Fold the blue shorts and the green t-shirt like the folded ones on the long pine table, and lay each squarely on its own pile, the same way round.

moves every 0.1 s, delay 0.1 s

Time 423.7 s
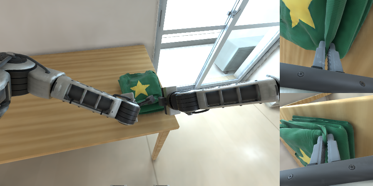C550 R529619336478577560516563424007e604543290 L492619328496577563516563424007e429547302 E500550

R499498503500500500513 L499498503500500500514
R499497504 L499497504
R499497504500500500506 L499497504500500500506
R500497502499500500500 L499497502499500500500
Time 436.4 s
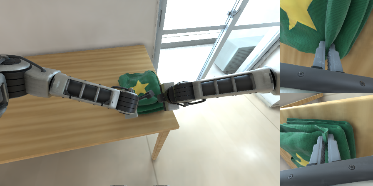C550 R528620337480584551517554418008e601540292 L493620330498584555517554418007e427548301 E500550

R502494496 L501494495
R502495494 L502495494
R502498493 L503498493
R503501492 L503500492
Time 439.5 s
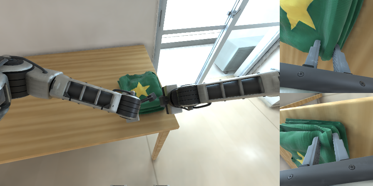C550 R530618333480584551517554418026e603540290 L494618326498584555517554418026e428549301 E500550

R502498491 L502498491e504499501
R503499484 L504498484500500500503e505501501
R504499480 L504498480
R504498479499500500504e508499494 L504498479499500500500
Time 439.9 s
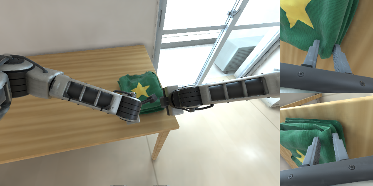C550 R530617330480584551517554418026e605540289 L495617322498584555517554418029e429548301 E500550

R505497478498500500500e507495495 L504497478497500500500
R504495480496500499504e505493497 L504495480496500499506
R502489489491499500500 L503490489493501497500
R499484499487498501506 L501484500489502494505
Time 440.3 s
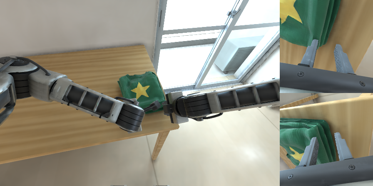C550 R532616321481585548518552416034e608538287 L497616313498585552518551416035e430550301 E500550

R497475508485498502500 L499475509487502492500
R495471512485498502500 L498471512487502492500
R496479509490498502500 L499480509491502494500
R498492503 L500493504
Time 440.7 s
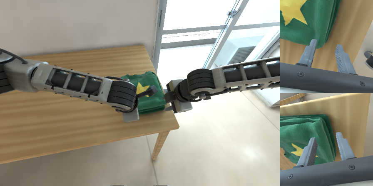C550 R532606323478593530519534408040e608528288 L497606315508593536520534408040e421543300 E500550

hold
hold
R494499518495500502503 L500498519497500496503
R487497537490499504505 L499496538493501492506
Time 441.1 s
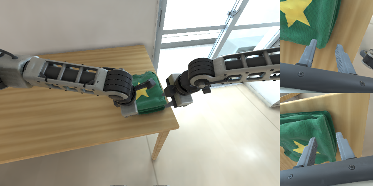C550 R531604324476594526520531407040e607526288 L497604316511594533519531407040e419542299 E500550

R482495547488499505500 L498495548491501491500
R482495547487499505500 L499495548490501491500e499497500
R484494544488499505500 L501494545491501490500e504499502
R485495541488499505505 L501494542492501490505e508503503
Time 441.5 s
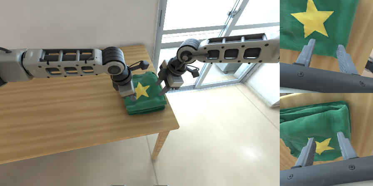C550 R525603341471595510519516403045e597528296 L496603334522595521521516404046e417541298 E500550

R486497535489499504500 L501497534492501491500e511506504
R487501529491499504500 L502501528493501492500e513507504
R489513523495500503500 L502514521496501495500
R492525517 L502525516
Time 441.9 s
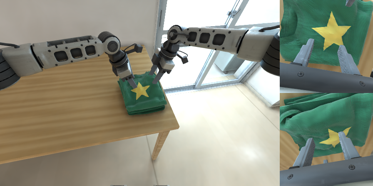C550 R518601356464593494521501402050e580534303 L497601349535593509521502402051e421543300 E500550

R496530510 L501530509
R500527505 L500526503
R501523501 L500524500
R500521500 L500521500
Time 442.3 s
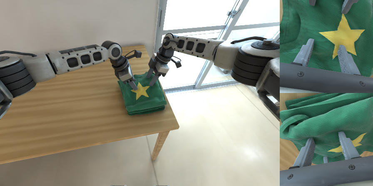C550 R516613361463593492521500402050e570543304 L498612354537593508521500402051e426549300 E500550

R500516501 L500516500
R501511500 L499511500
R501506500 L499506500
L500503500
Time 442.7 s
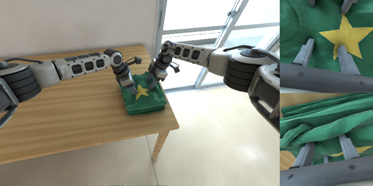C550 R516619361463593493520500402050e568546304 L498619354537593508521500402050e427553300 E500550

hold
hold
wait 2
R503491502 L497490500
R506480503 L493479500
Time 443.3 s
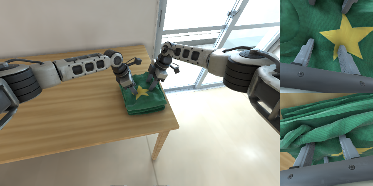C550 R516620361463593493520500402050e567547303 L498620354537593508521500402050e428553299 E500550

R507473504 L491473501e488484501
R506473504 L492474501e490484501
R506474504 L492474501
R505476504 L493476500
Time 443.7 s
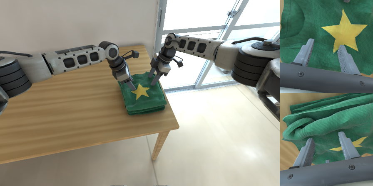C550 R519610362463593493520500402050e571541304 L495610354537593508521501402051e423548300 E500550

R503484503 L496485500
L499494500
R500500500
L500500500
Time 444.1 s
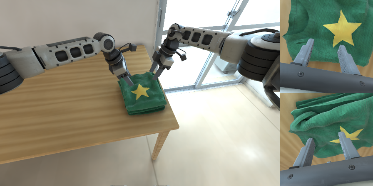C550 R520604363463593493520500402050e572538304 L492604354537593508521500402051e421545299 E500550

R501501501501500499496 L499501501500500501496
R502503506505500496500 L493504509502500506500
R503506511509501492494 L486507517505499512497
R503508513512501490500 L483508519507499515500
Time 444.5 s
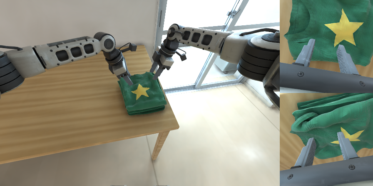C550 R520604364465594495520503402046e572538304 L491604355534594509521502402047e422544300 E500550

R503509513512501489500 L485509517507499514500
R503510509509501492500 L490510512506499511500
R502512504506500495500 L495512506504499507500
R501517501503500497500 L498516502
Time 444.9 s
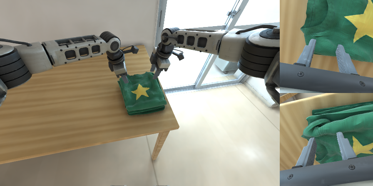C550 R522608369479597511520515403043e571536305 L485608362515597519520515403043e427542302 E500550

R500520500 L500520500500500501500
R500521500 L500521500
R500520500 L500519500e504506500
R500514500500500500497 L500515499
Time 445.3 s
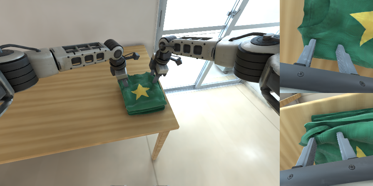C550 R522616369481597513521517404043e570540304 L485616363512597520520517404043e429546302 E500550

R500509500 L500509500500500500497
R500505500500500500490
hold
R500501500500500500510
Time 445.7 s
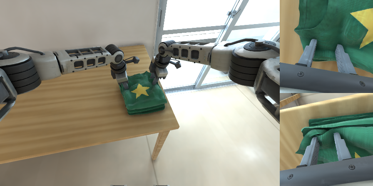C550 R522619369481597513521517404032e568542304 L485620363512597520520517404040e430547302 E500550

hold
hold
L500501500500500500503
hold
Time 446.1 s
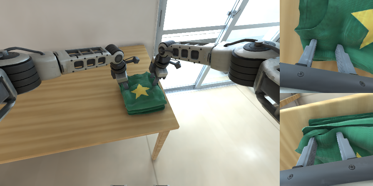C550 R522620369481597513521517404042e568542304 L485619363512597520520517404040e430547302 E500550

hold
L500500500500500500497
hold
hold
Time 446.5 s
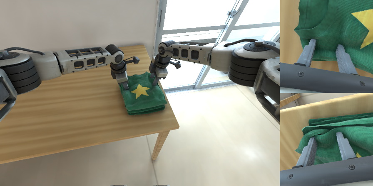C550 R522620369481597513521517404042e568542304 L485620363512597520520517404040e430547302 E500550

hold
hold
R500487499 L500488500
R501474499 L500475499501500500503
R501467499e511476500 L500467498
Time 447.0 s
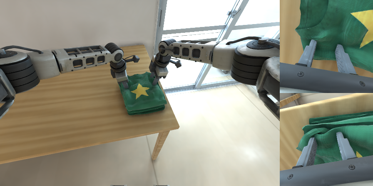C550 R522616369481597513521517404042e569541304 L485616363512597520520517404040e429546302 E500550

R502469497500500500508 L499469496500500500510
R504470494 L498469493
R508470491500500501519 L496470488499500500522
R514469483 L494470479
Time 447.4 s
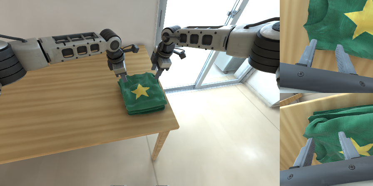C550 R523603367481597513521517404062e574532304 L484603360512597520520518404050e425540302 E500550

R521470475500500500511 L490471470500500500511
R526471469 L487471461e467481486
R529472465499500500512 L486473456500500500512
R530475464 L486475455
